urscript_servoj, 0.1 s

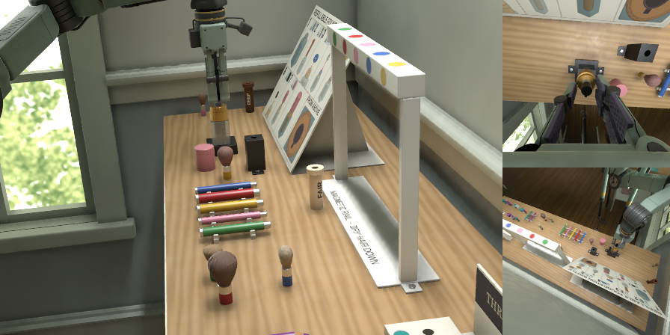R joints -74 107 80 96 72 98 -32, 688 202 138, 0 0 -100, 12 -99 0, 32. Torso joints 552. Camera 705 -1260 517, 3 93 -36, 100 -6 -7
servoj([-1.2995, 1.8670, 1.3881, 1.6802, 1.2525, 1.7086, -0.5502])
rq_move(186)
set_torso([0.552])

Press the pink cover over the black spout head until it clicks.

servoj([-1.2910, 1.9000, 1.3570, 1.6474, 1.2200, 1.7435, -0.5385])
rq_move(128)
